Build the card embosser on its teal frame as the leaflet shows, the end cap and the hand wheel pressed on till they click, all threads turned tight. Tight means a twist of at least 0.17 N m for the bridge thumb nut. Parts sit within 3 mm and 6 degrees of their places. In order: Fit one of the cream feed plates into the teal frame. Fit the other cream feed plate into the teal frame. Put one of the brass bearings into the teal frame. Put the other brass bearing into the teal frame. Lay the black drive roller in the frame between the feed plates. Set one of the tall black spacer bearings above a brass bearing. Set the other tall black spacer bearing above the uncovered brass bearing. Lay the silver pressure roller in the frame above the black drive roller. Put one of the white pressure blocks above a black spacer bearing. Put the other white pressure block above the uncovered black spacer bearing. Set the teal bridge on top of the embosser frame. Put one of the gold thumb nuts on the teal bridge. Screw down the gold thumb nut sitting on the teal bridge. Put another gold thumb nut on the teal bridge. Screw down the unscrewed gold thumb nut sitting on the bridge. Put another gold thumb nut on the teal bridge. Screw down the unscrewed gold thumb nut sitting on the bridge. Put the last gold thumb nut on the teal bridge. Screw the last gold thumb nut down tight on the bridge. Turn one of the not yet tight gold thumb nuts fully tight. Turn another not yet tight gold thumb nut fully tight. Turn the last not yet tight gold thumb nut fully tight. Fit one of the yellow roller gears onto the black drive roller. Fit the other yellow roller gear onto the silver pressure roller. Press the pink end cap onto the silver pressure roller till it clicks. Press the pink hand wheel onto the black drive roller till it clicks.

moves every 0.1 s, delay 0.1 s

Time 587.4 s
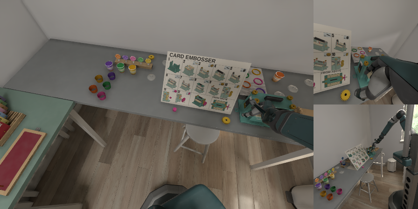C558 R605645332479592533583499556033t515513624i515580625m506543574e564536242 E564558

hold
R499500500
hold
hold
hold
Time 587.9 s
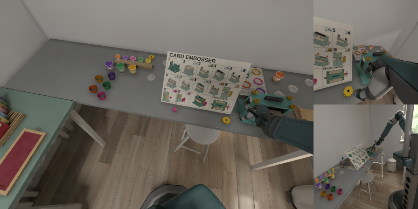C558 R603650332478591534583500555034t515513624i515581625m506543575e565537244 E564558

hold
R499511503502502501500
R498522506505503502500
R497530509506505503500
R497532509507505504500
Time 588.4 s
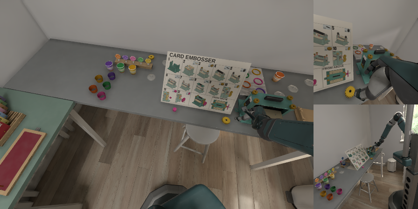C558 R602656334477589538585499553034t515513624i515581625m506543575e566540247 E564558

R497533509508505504500
R496534510508505504500
R496534510508505504500
R496533509508505504500
R497527507506504504500
